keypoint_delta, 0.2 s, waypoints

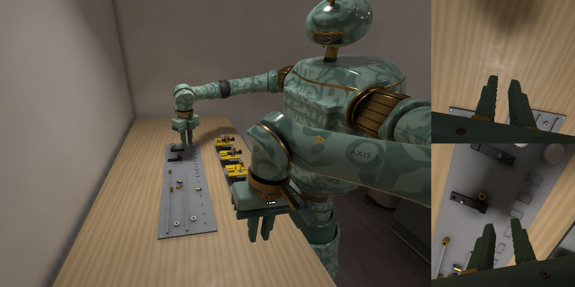R -120 413 788, 1 100 0, 69 -1 72, 22. L 92 349 274, 0 100 0, -99 0 -17, 16. Base. Camera 495, 1 47 88, 100 -1 0

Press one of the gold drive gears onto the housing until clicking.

R464524505490499511506499489 L500500500 B500500500
